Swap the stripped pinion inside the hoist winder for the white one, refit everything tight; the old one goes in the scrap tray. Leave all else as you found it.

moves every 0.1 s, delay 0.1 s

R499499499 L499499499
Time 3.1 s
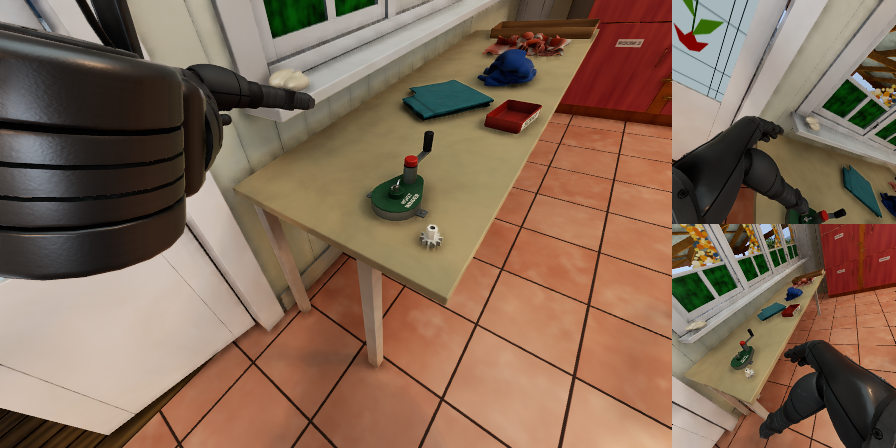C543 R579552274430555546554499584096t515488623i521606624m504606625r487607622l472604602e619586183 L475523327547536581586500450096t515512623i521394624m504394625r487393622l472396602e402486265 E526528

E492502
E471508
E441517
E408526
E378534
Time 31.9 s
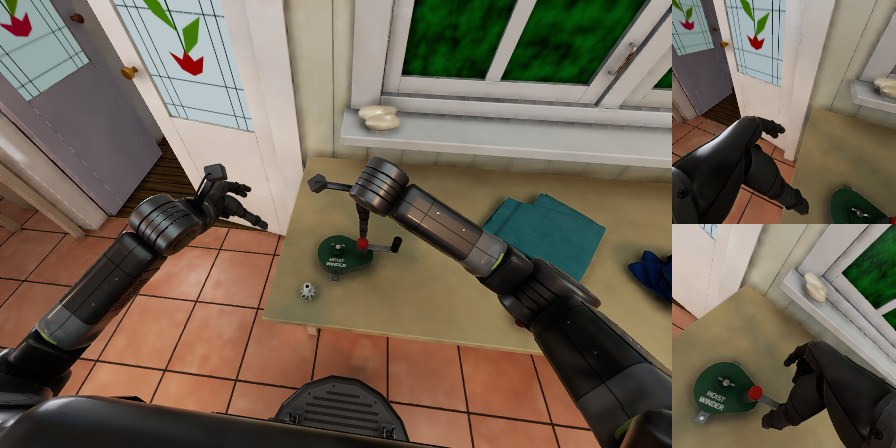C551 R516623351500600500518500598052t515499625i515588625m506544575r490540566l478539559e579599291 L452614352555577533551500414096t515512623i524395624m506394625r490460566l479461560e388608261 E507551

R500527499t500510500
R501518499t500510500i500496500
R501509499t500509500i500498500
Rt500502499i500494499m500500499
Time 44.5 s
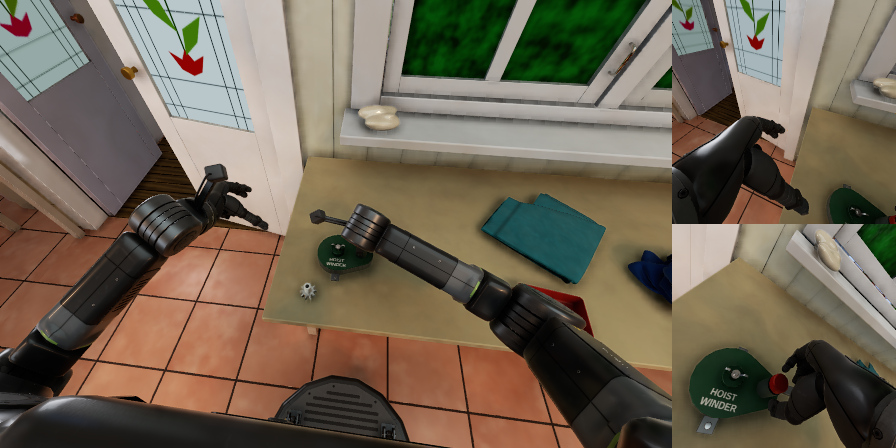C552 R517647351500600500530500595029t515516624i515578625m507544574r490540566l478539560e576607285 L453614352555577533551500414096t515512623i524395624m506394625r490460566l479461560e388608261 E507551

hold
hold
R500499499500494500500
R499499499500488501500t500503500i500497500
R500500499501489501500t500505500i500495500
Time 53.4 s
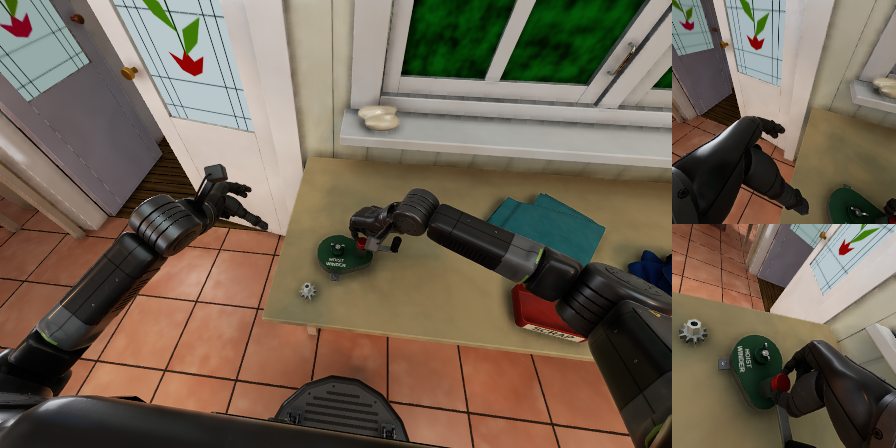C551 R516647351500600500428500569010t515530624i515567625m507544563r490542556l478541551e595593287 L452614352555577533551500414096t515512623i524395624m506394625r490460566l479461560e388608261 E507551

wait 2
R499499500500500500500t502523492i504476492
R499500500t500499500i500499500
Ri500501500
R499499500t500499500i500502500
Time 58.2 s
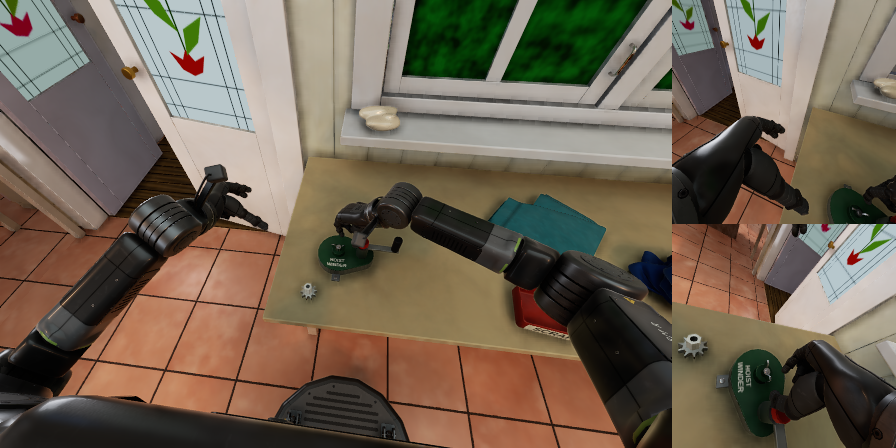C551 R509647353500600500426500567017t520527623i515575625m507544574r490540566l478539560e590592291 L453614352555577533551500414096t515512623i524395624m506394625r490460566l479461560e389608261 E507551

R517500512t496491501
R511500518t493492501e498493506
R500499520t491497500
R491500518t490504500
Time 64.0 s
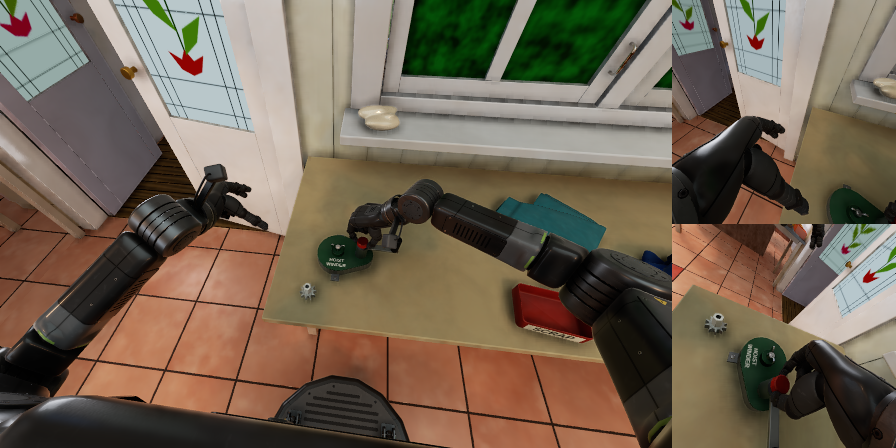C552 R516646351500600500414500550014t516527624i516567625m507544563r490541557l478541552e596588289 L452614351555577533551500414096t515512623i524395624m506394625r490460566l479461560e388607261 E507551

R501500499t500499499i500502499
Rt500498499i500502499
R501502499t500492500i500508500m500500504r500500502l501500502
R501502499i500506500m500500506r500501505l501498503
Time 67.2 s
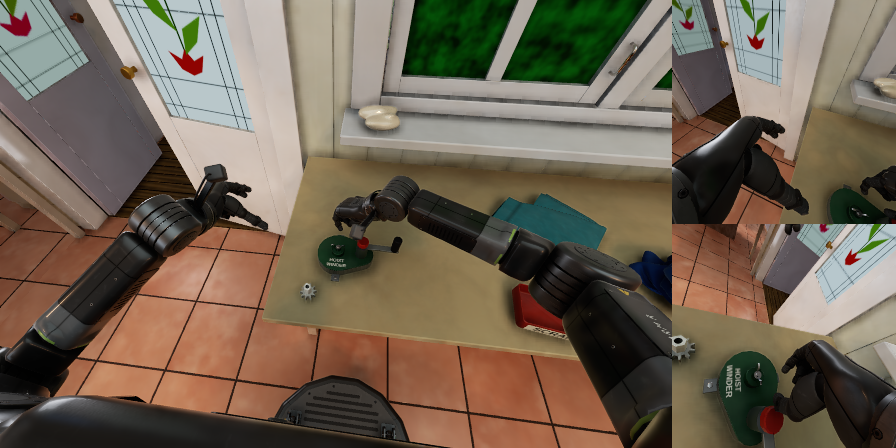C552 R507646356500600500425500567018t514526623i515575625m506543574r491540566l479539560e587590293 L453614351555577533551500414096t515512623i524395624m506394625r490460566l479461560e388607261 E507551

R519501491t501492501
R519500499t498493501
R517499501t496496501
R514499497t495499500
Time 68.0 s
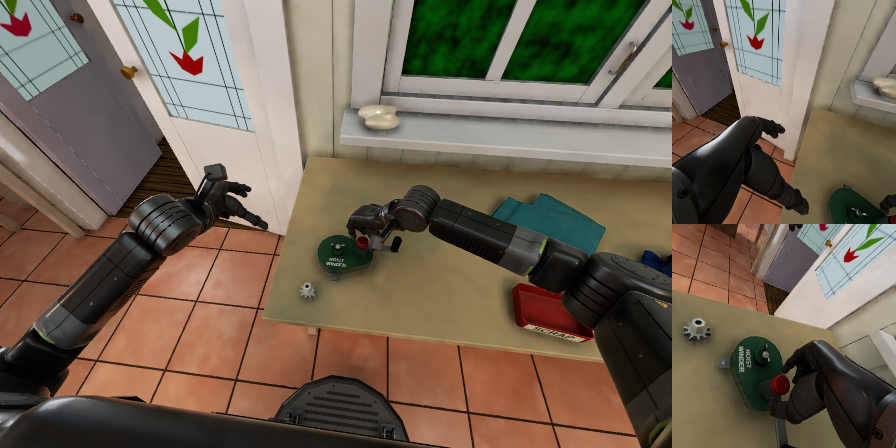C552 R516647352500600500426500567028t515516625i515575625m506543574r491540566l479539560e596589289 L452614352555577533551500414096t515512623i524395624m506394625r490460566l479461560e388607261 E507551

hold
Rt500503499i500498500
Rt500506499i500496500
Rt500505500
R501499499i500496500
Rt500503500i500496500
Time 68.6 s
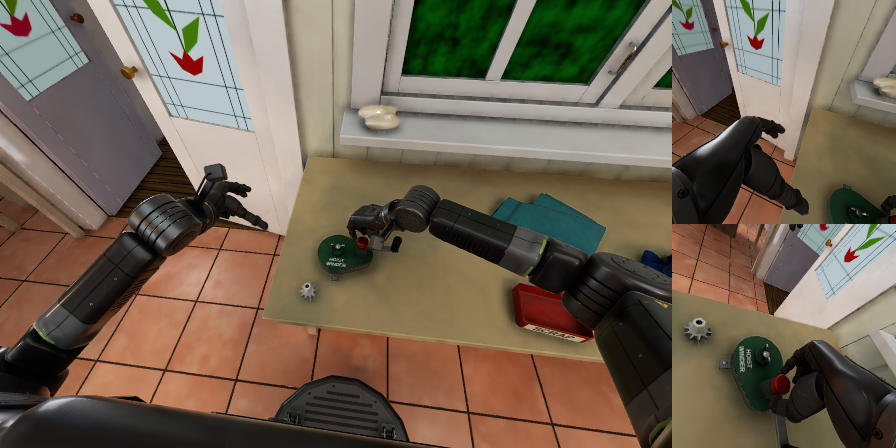C552 R516647351500600500426500567021t515522624i515572625m506543574r491540566l479539560e596589289 L452614352555577533551500414096t515512623i524395624m506394625r490460566l479461560e388607261 E507551

Rt500504500i500496500
Rt500504500i500496500
Rt500504500i500496500
Rt500499500i500498500
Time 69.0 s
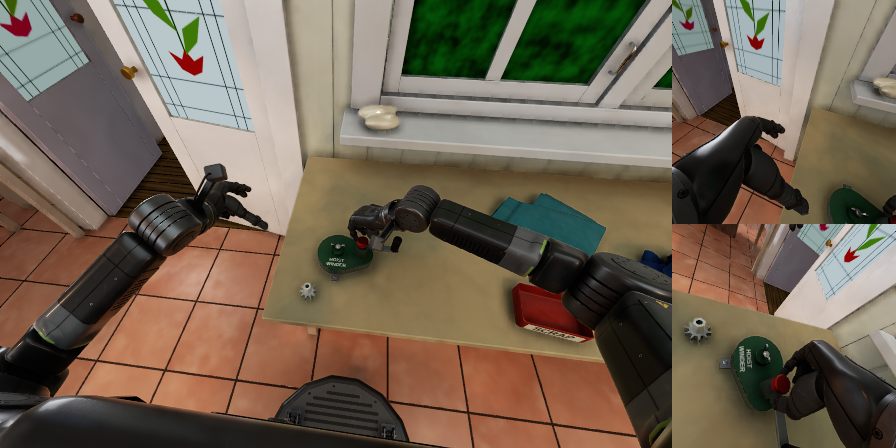C552 R516647351500600500426500567015t515526624i515568625m506543574r491540566l479539560e596589289 L452614352555577533551500414096t515512623i524395624m506394625r490460566l479461560e388607261 E507551

Rt500509498i501491498m500500499r499500499l500500499
Rt502520494i503481494m500500497r499500497l501500497
Rt503529490i504474490
Rt503527490m500500497r500500497
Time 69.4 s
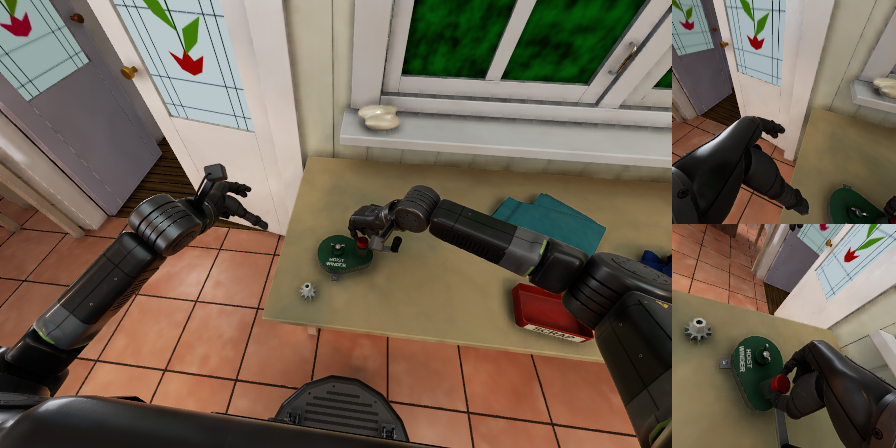C552 R516647351500600500426500567012t515528624i516566625m506543572r490540564l479539558e596589289 L452614352555577533551500414096t515512623i524395624m506394625r490460566l479461560e388607261 E507551

R501498499500496500500t503527490i504474490m500500497r500500497l501501497
R501497499500492500500i503474490m500500497
R500497500500490500500m500500497r500500497
R500497500500490500500t506526491i500473489m500500497r500501497l500500498
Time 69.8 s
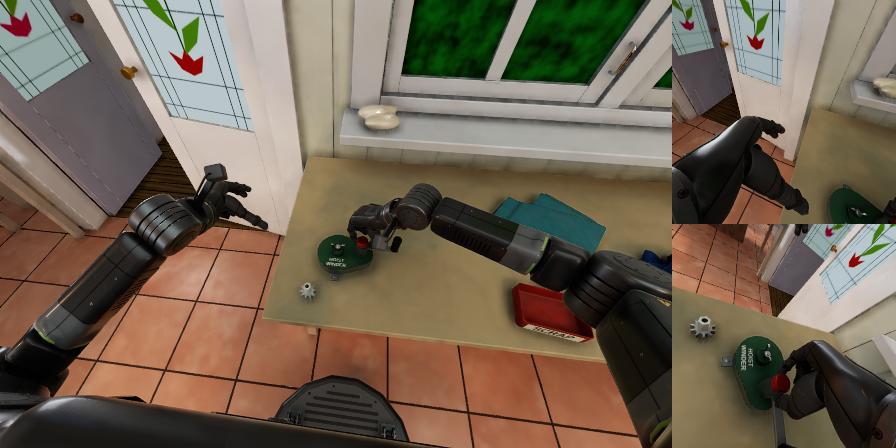C552 R516646351500600500421500562011t513529624i517566625m506543568r490540561l479540555e597588289 L452614352555577533551500414096t515512623i524395624m506394625r490460566l479461560e387607261 E507551

R501496500500490500500
R501496500500491500500i505474490m500500497r500501498l500500498
R500497499500494500500
R500498499
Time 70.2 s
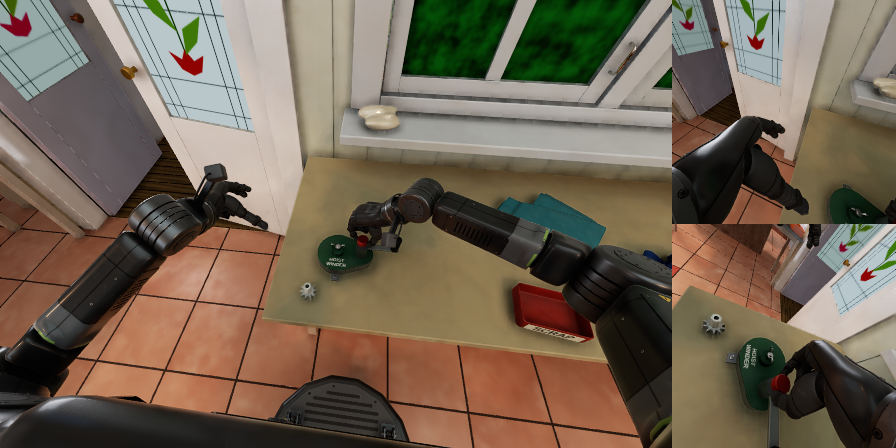C552 R516645351500600500414500551011t516528624i517566625m506543565r490541558l479540553e596587290 L452614352555577533551500414096t515512623i524395624m506394625r490460566l479461560e388607261 E507551

Rm500501498r500501499l500501499
hold
hold
Rt506527490m500501500r499501499l500501499
hold
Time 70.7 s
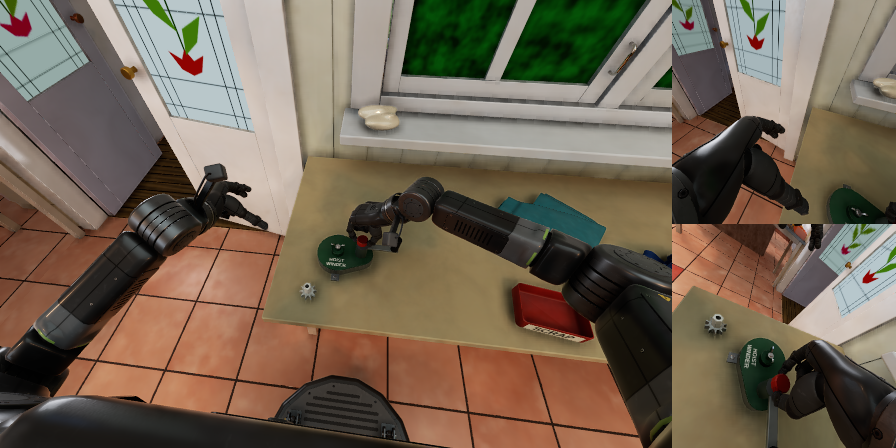C552 R516645351501600500413501550012t514529624i519566625m506544563r490542557l478541552e596587290 L452614352555577533551500414096t515512623i524395624m506394625r490460566l479461560e388607261 E507551

R500499499
hold
hold
R500491498500501501500t506528490i501473489 L510502499500503502500t500495501i500509501m500506500
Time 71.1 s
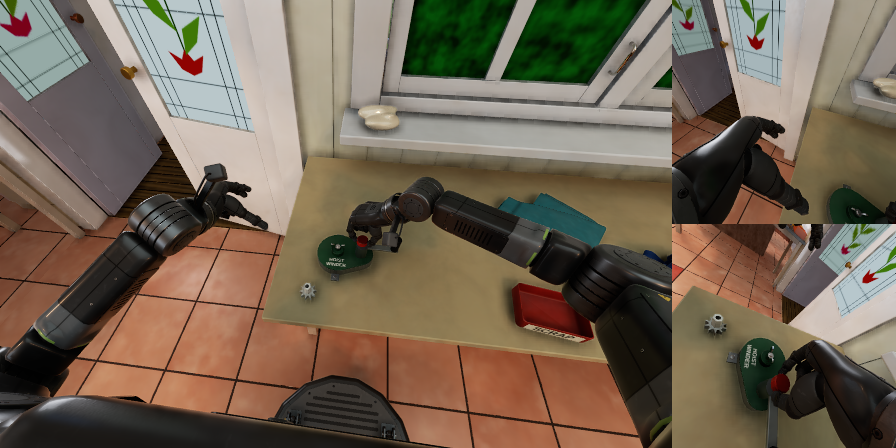C552 R516645351501600500414501550012t515528624i519566625m506545563r489543556l478542551e596587290 L452614352555577533551500414096t515512623i524395624m506394625r490460566l479461560e387607261 E507551

R501484496500502501500 L520505500499505505500t500489501i500514501m500511500
R507484489500507500500 L533509500498508509500t500489501i500514500m500512500
R516492480500512499500 L543513500497511512500t500487500i500511500m500512500
R524502468500516500500 L550515500497513514500t500488500i500512500m500512500
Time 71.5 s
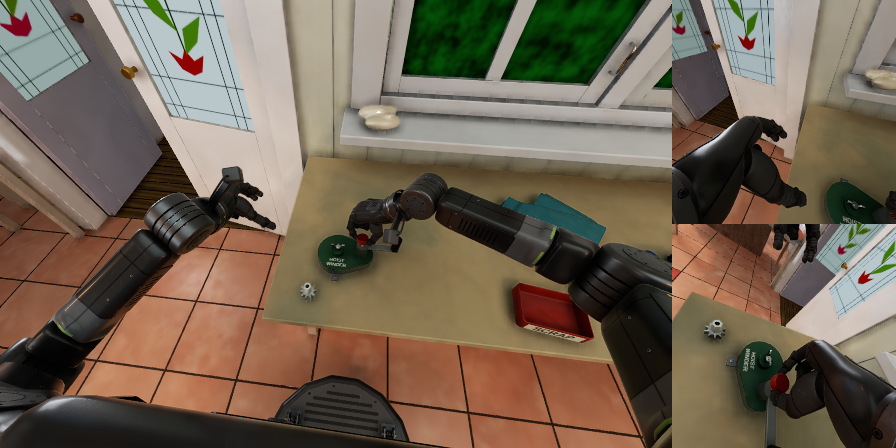C552 R517641350500600500416500554012t517529624i519566625m506545563r489543556l478542551e599585290 L459616352552580529546502411082t515503624i524408625m506404625r490460566l479461560e392609266 E507551

R529510461500517500500 L552515500497513515500t500487500i500513500m500512500
R531518457500518500500 L553516500497513515500t500487500i500510500m500512500
R529522458500519500500 L553516499497513515500t500490500m500507500
R525529463500519500500 L552517500497513515500t500497500m500505500e541500531
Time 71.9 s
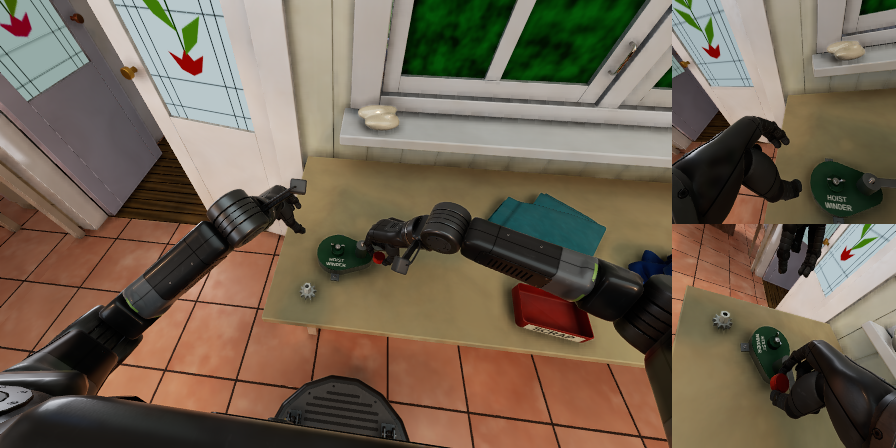C552 R527645336500600500430500571012t517529624i519566625m506545563r489543556l478542551e610588277 L479623352539591516529505404053t515488624i524422625m506418625r490460566l479461560e406613280 E507551

R520534471500518500500 L551516500497513515500t500498500i500501500m500504500
R512537481500516500500 L550517500497514514500t500498500i500503500m500502500r500499499
R506534490500512500500t505528489i501472489e495518485 L550518500497514514500t501488498i499507499m500506498r500499498l500499498
R502526497500507500500 L546521500497513514500t500498500i500501500m500501500r500499500l500499500
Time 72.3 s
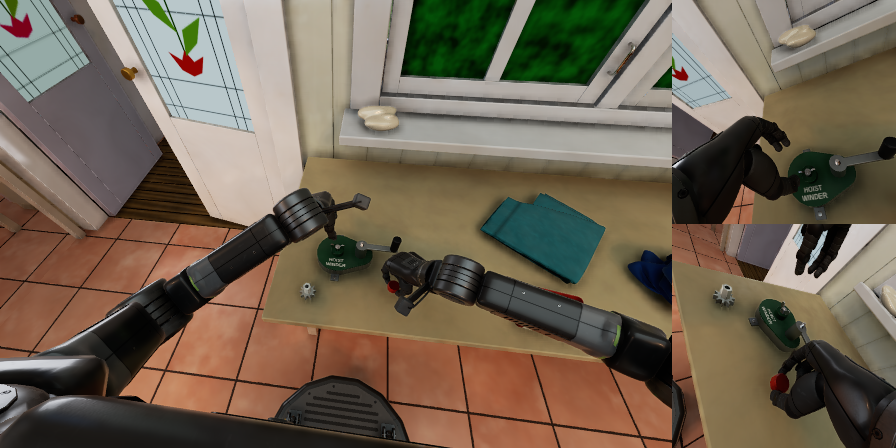C551 R535658324500600500450500587012t517529624i519566625m506545563r489543556l478542551e614596263 L499631352521598507509505401043t515483624i524425625m506424625r490460566l479461560e423613292 E507551

R500516499t504521493i500477492 L541522500497512514500t500501500i500498500r500500501
R499508500t500508498i498492498 L528524499498510511500t499505501l500500501
Rt499500500i499501500 L516524499499507507500
Rt499499500 L505526499499503503500i500499500
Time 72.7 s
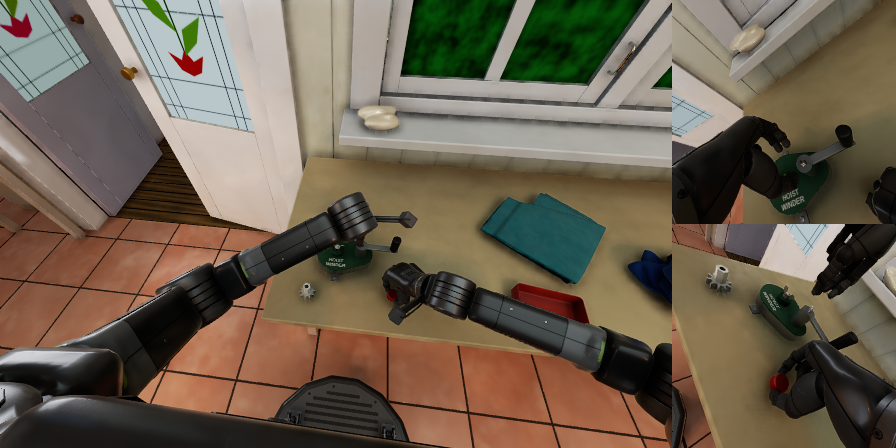C552 R536666323499600500455500590013t519528624i519567626m506545563r489543556l478542551e612600260 L515640351503600500491501400040t515480624i524426625m506425625r490460566l479460560e439611298 E507551

Rt499499500i501502500 L501527499t500497500i500502500m500503500e500505496
Rt500498500i501502500 L499523499t500494500i500505500m500505500
Rt500493500i500506500m500499502r500499501l500499501 L498514500
Rt499491500i498508500m500499505r501497503 L498506500t500495500i500505500m501505500
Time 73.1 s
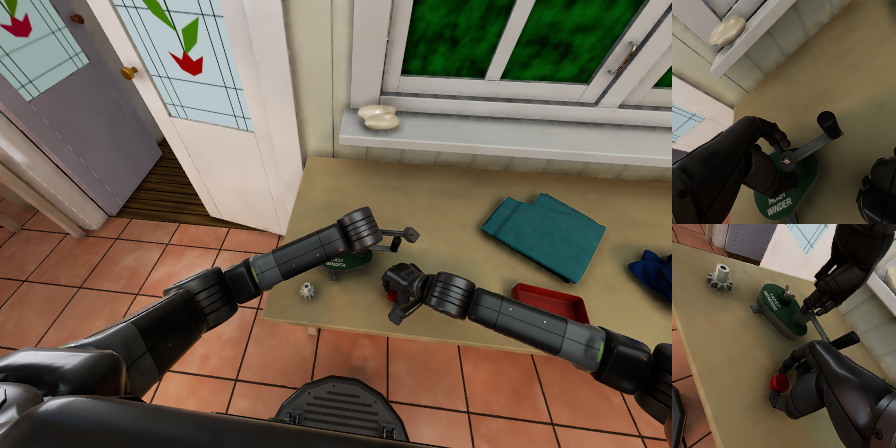C552 R536666323500600500455500589016t518526624i520569626m506545563r489543556l478542551e613600260 L516651351500600499489499401036t515479624i524427625m506428625r490460566l478461560e441613297 E507551

Rt498493500i496505500m500498507r500498506l501498505 Lt500496500i500505500m501505500
Rt498497500i497501500m500499507r500499505l501499503 Lt500501500m500505500
Ri498499500m500500506l501499503 Lt500501500i500505500m499500500
Rr500500502l501499504 Lt500493499i500502500m500503499r500500499
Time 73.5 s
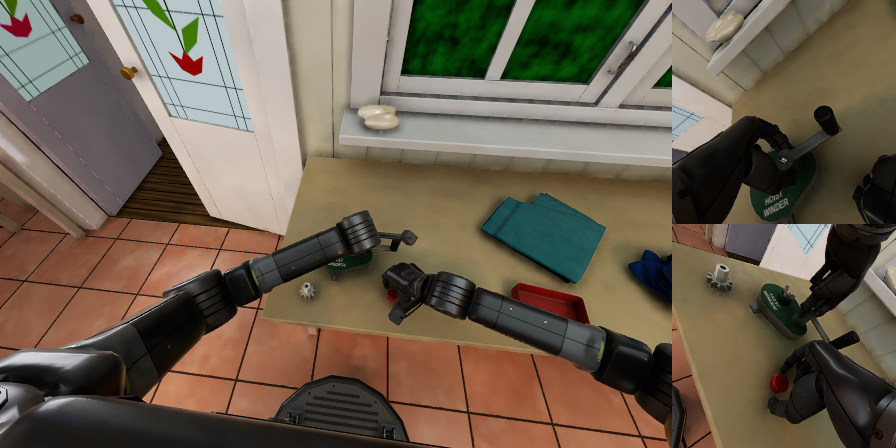C552 R536666323500600500455500589026t516518624i516576626m506543570r490540561l478540555e612600260 L516652351500600499489499401028t515475625i524433625m507433626r490460566l478461560e440613296 E507551

Ri499500500m500500503r500500502 Lt501480495i499506498m500507497r500500497l500500498
Rr500500502l500500504 Lt503470490i498511496m500513495l501500497
Rm500500501r500500502l500500502 Lt503470489i498513495m499514494r500500497
Rr500500502 Li498515496m499515494r500500497l501499497
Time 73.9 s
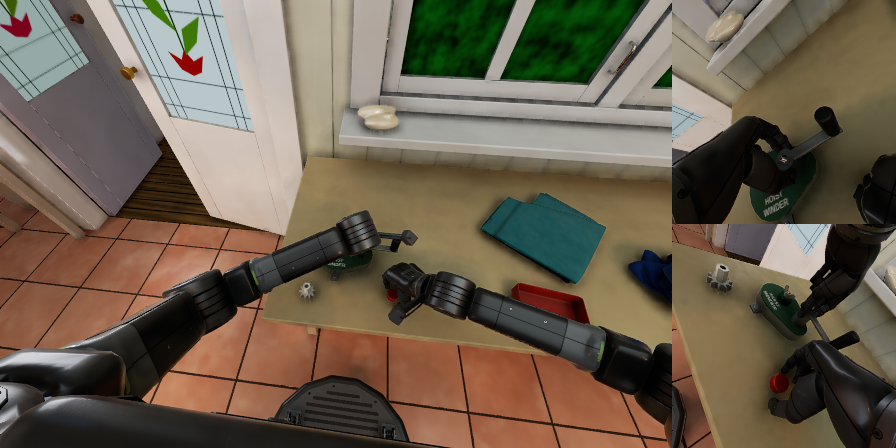C552 R536666323500600500455500589026t516518624i515575626m506543574r490540564l479539559e612600260 L516652351500600499489499401025t515473624i524434625m506433625r490460564l478461558e440613296 E507551

R498499500 L498499500r500500497
Lt502479493i499510497m500512495r500500497l500500498
Lt501480494m500511496r500500497l500500498
L498499500l500500498
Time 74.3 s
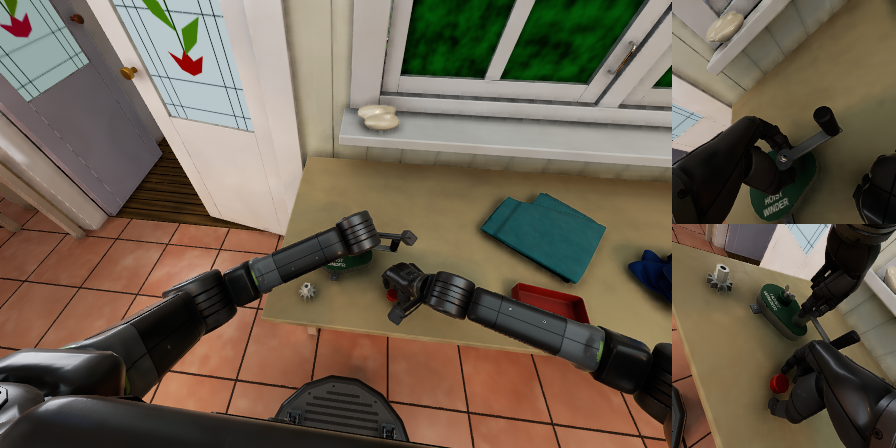C552 R535666323500600500455500589026t516518624i515575626m506543574r490540566l479539560e612600261 L516652351500600499489499401024t516473624i524434625m506433625r490460561l479460555e440613296 E507551

Lr500499497l500499498
hold
Lt502476492i498511497m499512495l500499498
Lt502473491i498512497m499514495r500499499
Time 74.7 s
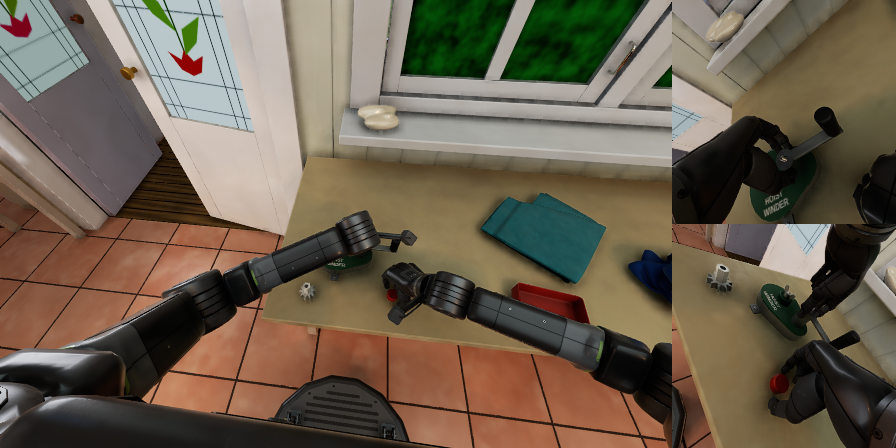C552 R535666323500600500455500589026t516518624i515575626m506543574r490540566l479539560e612600261 L516652351500600499489499401024t516473624i524434625m507434625r490459558l478459553e440613296 E507551

Lt502470489i498514496m499515494
Lt502471489r499499499
Lr499499499
hold
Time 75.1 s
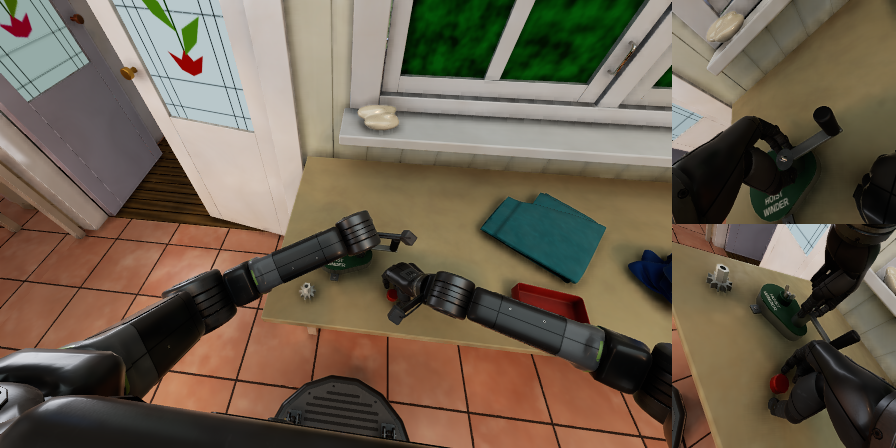C552 R535666323500600500455500589026t516518624i515575626m506543574r490540566l479539560e612600261 L516652351500600499489499401024t516473624i524434625m506434625r490458557l478459551e440613296 E507551

hold
L498489500
L498477500
L498466500
L498463500
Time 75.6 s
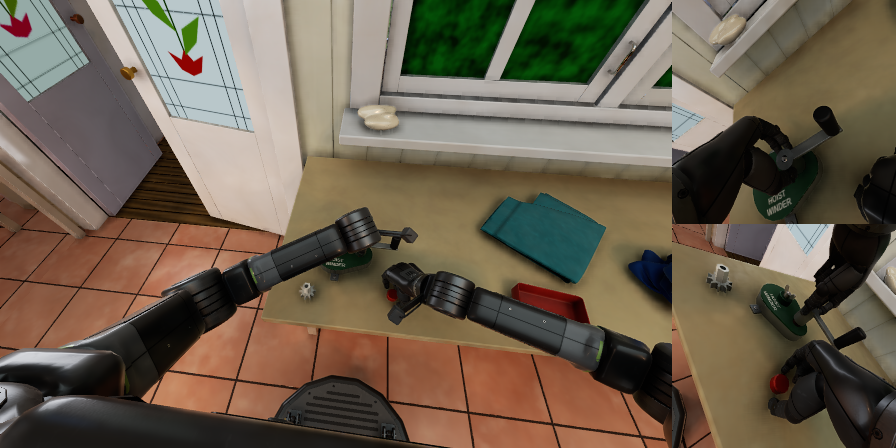C552 R535666323500600500455500589026t516518624i515575626m506543574r490540566l479539560e612600261 L516649351500600499489499401024t516473624i525434625m506434625r490458556l478458551e440612297 E507551

L497465503500501500500t501475491i497512496m500513495r500499499
R499498499 L494472506500502500500t501478493i498511497m500512496
R500490499 L485484518500502500500
R499481500t500503500i500497500 L476495529500503500500t501475492i498512496m499513495e481488508
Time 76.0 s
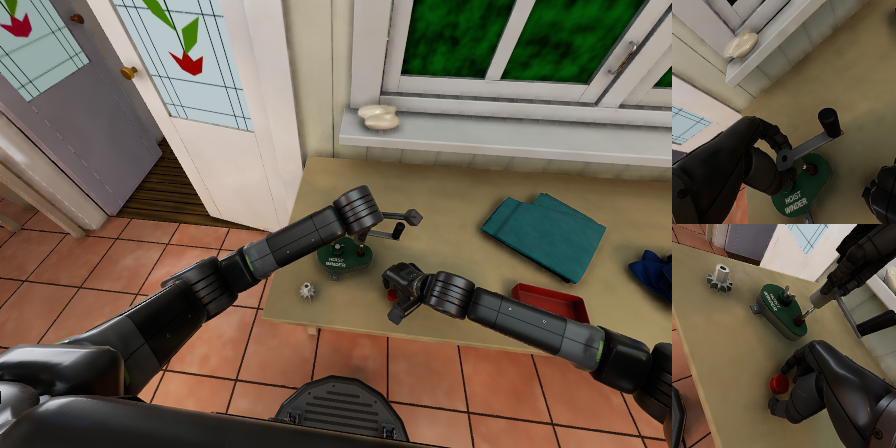C552 R535666323500600500455500589026t516518624i515575626m506543574r490540566l479539560e612600261 L515636353500600500488500401024t516473624i524434625m506434625r490457556l478458551e440609300 E507551

R494475504t500505499i500495499 L468504539500504500500t502473490i498514495m499515494e476488507
R487475509500499499500t500513498i501486497m500500497r500501498l500501498 L464509543500504499500t502471489e476489506
R475476518t500502500i500497500m500501500r500500501l500501500 L462514545500504499500
R466476526500499500500t499498501i499503501m500500501r500500501 L463514546501504499500m500515494
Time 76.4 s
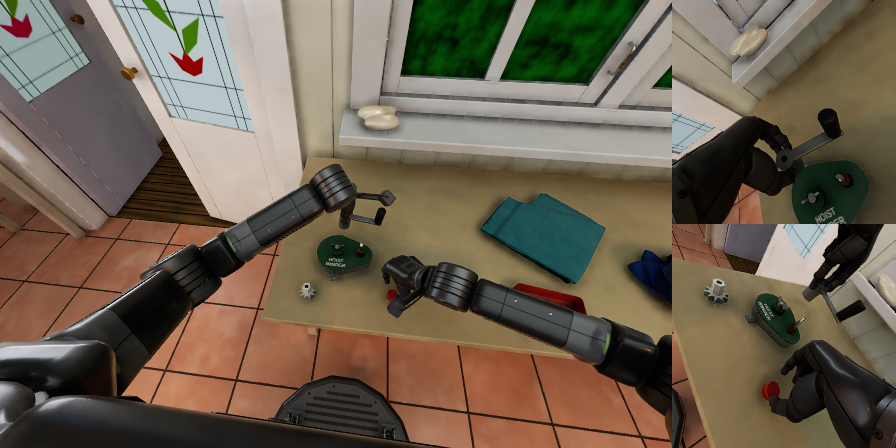C551 R534658325500600500455500589018t516523624i515569625m506543574r490540565l479539559e612598263 L504637367499600499483499402024t515473624i524435625m506434625r490457556l478458551e432605303 E507551

R460478531500498500500i499507501l501500501 L463514545501504500500
R458481533e464499539 L463514545501503500500
R457483534t500499500i500501500e461497538 L463515544501503500500
R457484533501499500500 L464517543501504499500
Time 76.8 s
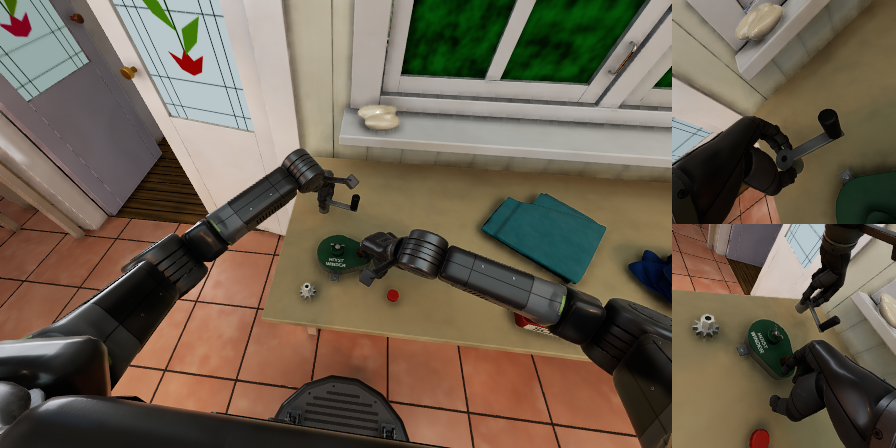C552 R519650336500600500453500588021t515522625i515572625m506543575r490540566l479539560e601599277 L489643385500600499478499403024t515473624i524435625m506434625r490457556l478458551e428600305 E507551

R458486532 L467519540500504499500
R460489531501498500500 L473521534500504500500
R468497525 L483522522
R479505517 L493522509
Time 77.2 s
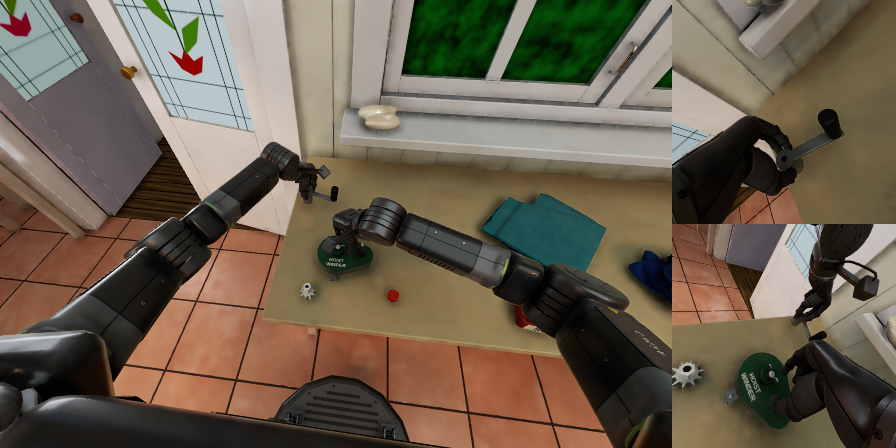C552 R502645349501600500452500588021t515521624i515573625m506543575r490540566l479539560e584597290 L476652401500600499473499404024t515473624i524435625m506434625r490457556l478458551e432595310 E507551

R490515507 L500518501501501500500
R497522501 L501512498
R501522499 L502505498
R502515499 L501501499
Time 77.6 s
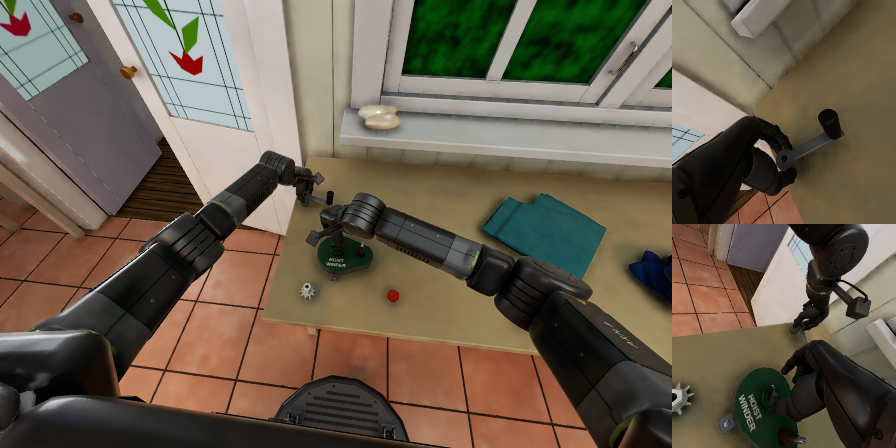C552 R496650354501600500451500587021t515521624i515573626m506543575r490540566l479539560e576599292 L474660404500600499471499404024t515473624i524435625m506434625r490457556l478458551e436595311 E507551

R505507500 Lt504471490
R509502501
R511499504e507495502
R509498507
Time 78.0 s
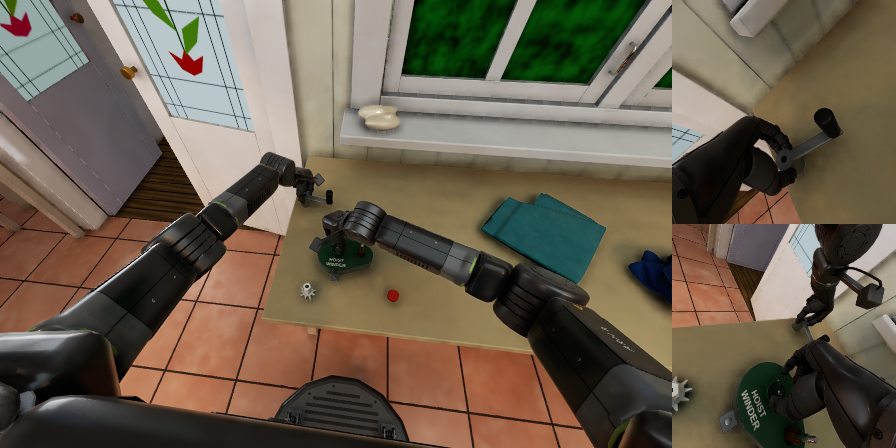C552 R498654355501600500451500587021t515521624i515573626m506543575r490540566l479539560e577600291 L474660404500600500471500404023t515473624i524435625m506434625r490457556l478458551e437595311 E507551

R507499509
R505499509
R503499510
R500499510
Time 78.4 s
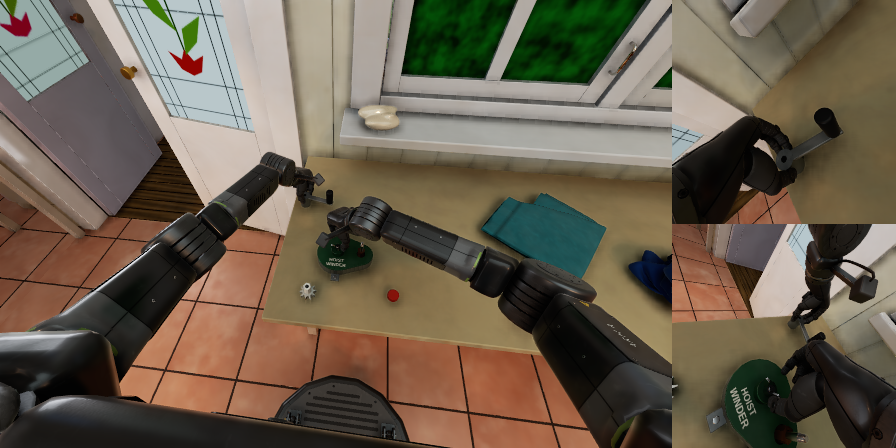C552 R501654358500600500451500587023t517520625i515573626m506543575r490540566l479539560e578598292 L474660405500600500471500404024t515473624i524435625m506434625r490457556l478458551e437595311 E507551

R498499510500500500500t497502500
R497499509t496504499
R497498506
Rt496506499
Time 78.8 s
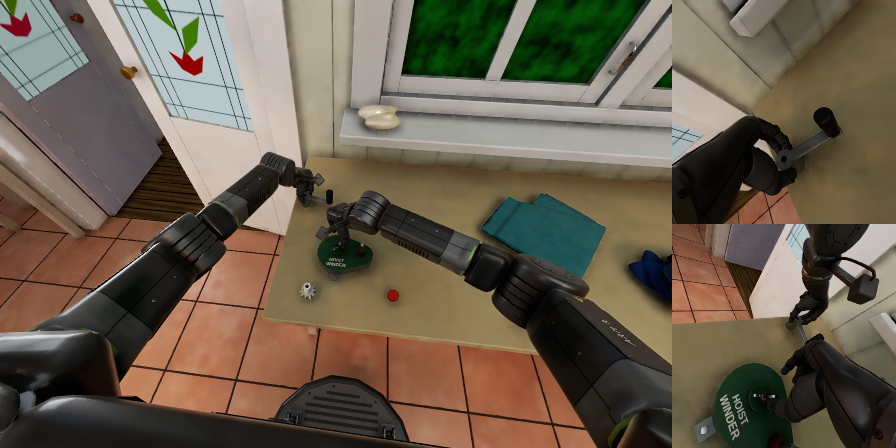C552 R500654362500600500451500587025t517517625i515573626m506543575r490540566l479539560e575597293 L474660405500600500471500404024t515473624i524435625m506434625r490457556l478458551e437595311 E507551

Rt497507499
Rt498507499
Rt499507499
hold
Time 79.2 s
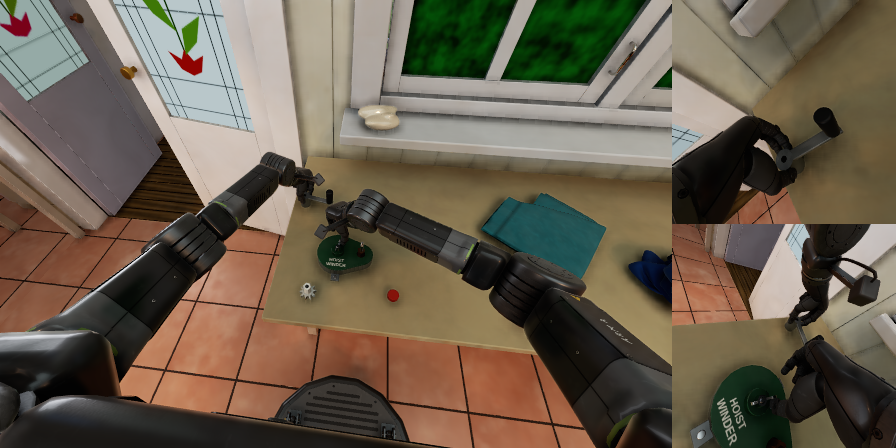C552 R500654362500600500451500587023t513520624i515573626m506543575r490540566l479539560e574597294 L474660404500600500471500404024t515473624i524435625m506434625r490457556l478458551e437595311 E507551

Rt500506499
hold
Rt501505499
hold
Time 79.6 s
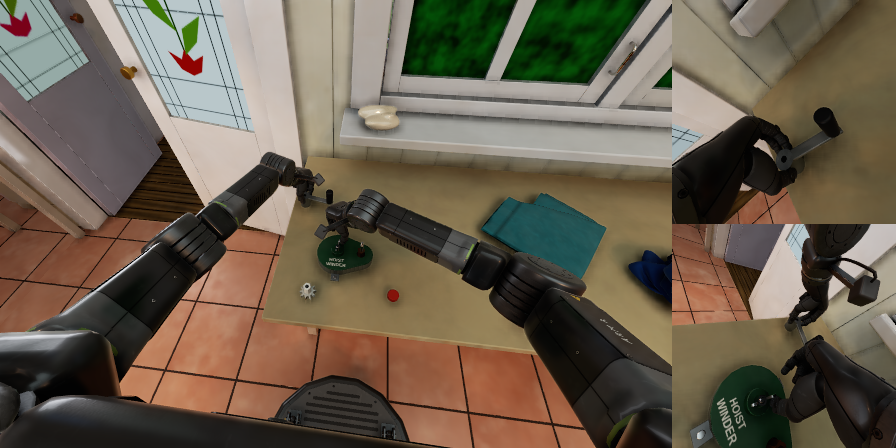C552 R500654362500600500451500587021t514521624i515573626m506543575r490540566l479539560e574597294 L474660404500600500471500404024t515473624i524435625m506434625r490457556l478458551e437595311 E507551

R499499500
R495499502t501504500
R490498503
R484498502
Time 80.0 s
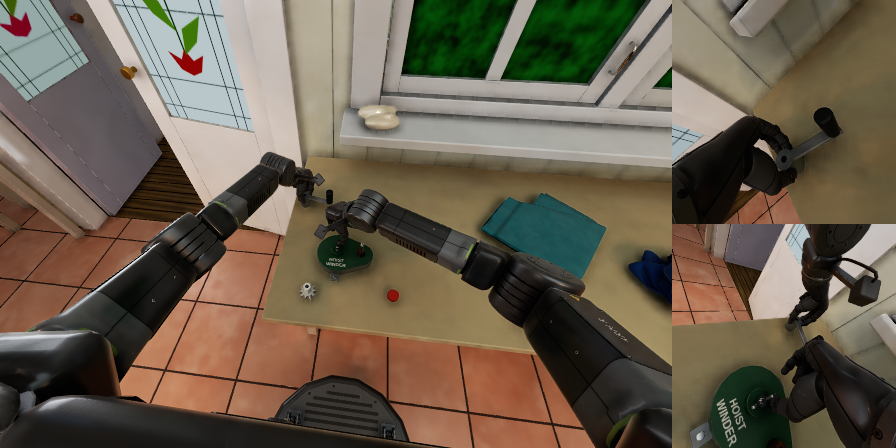C552 R499654363500600500451500587021t514522624i515573626m506543575r490540566l479539560e573597294 L474660404500600500471500404024t515473624i524435625m506434625r490457556l478458551e437595311 E507551

R481498499
R481499491
R486499483t503504500
R494499477t504502500
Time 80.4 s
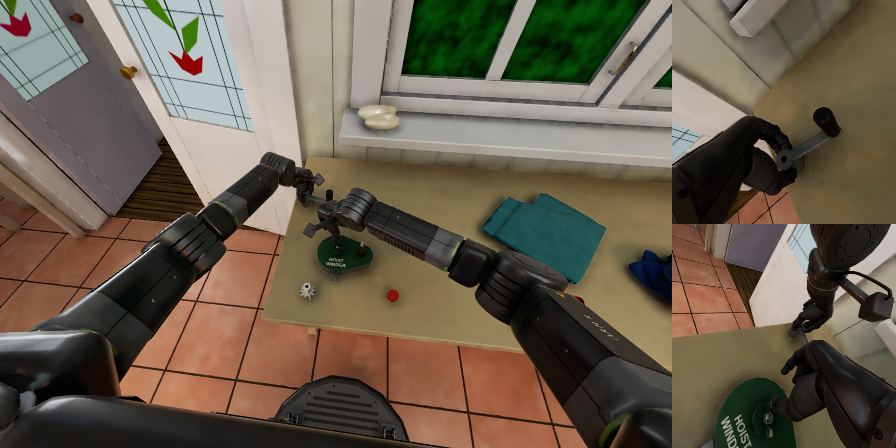C552 R493654363501600500451500587019t513524624i515573626m506543575r490540566l479539560e569598295 L474660404500600500471500404024t515473624i524435625m506434625r490457556l478458551e437595311 E507551

R504499477t503499500
R513500482t502497500
R519500489t501495500e520499494
R522499498t499493501
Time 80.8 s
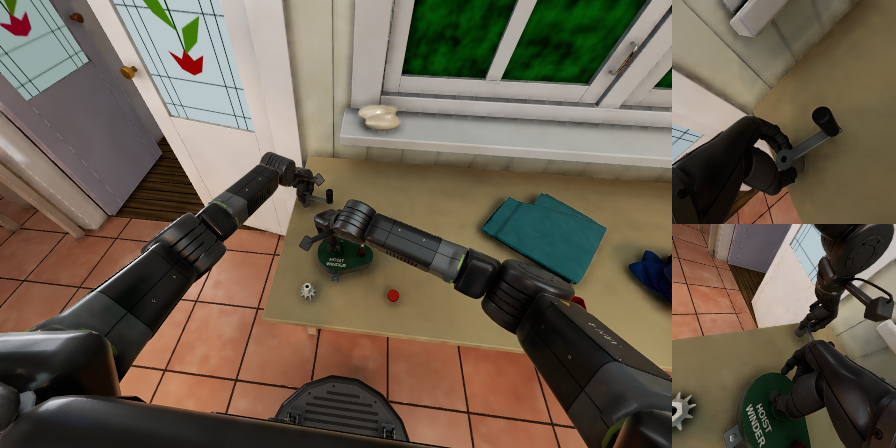C552 R493654354500600500451500587015t517528624i515573626m506543575r490540566l479539560e573600292 L474660404500600500471500404024t515473624i524435625m506434625r490457556l478458551e437595311 E507551

R521499506t498493501
R516499513t497493501
R510499518
R501499521t495494500
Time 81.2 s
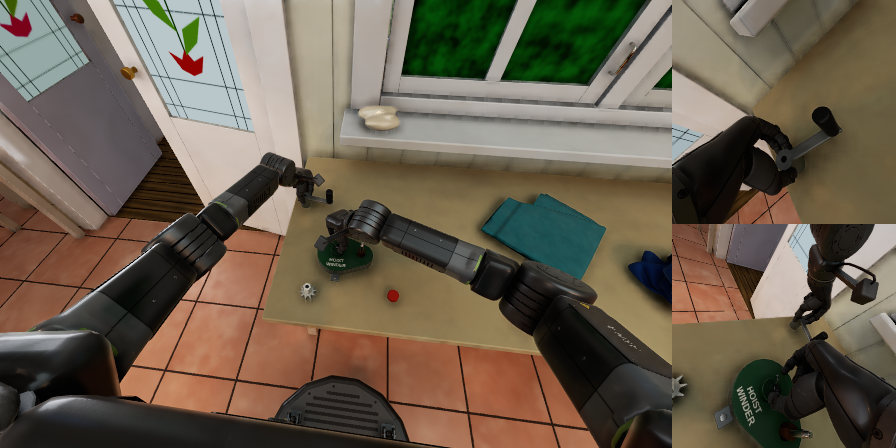C552 R500654356500600500451500587019t519523624i515573626m506543575r490540566l479539560e578599291 L474660404500600499471499404024t516473624i524435625m506434625r490457556l478458551e437595311 E507551

R494499520t494497500
R486498515t494501500
R481498508t494505500
R479498498t496508499
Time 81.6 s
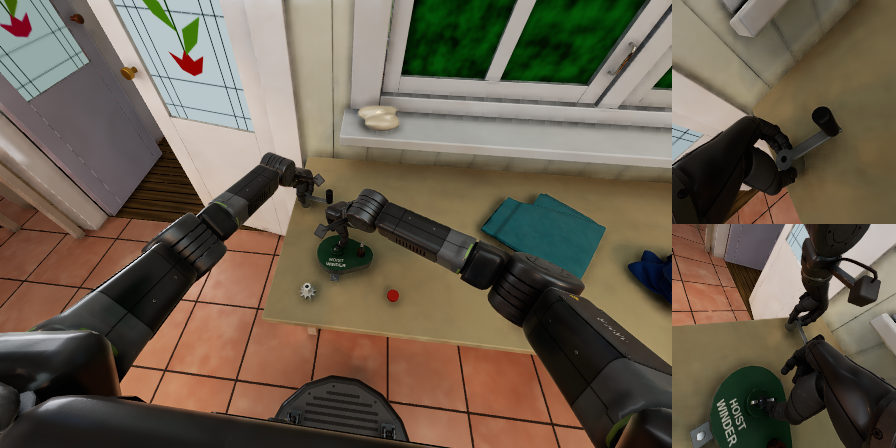C552 R499654363500600500451501587030t515513625i515573626m506543575r490540566l479539560e573597294 L474660405500600499471499404024t515473624i524435625m506434625r490457556l478458551e437595311 E507551

R480498490t500510499
R485498482t504510499
R490498477t509508500
R501498477t510505501
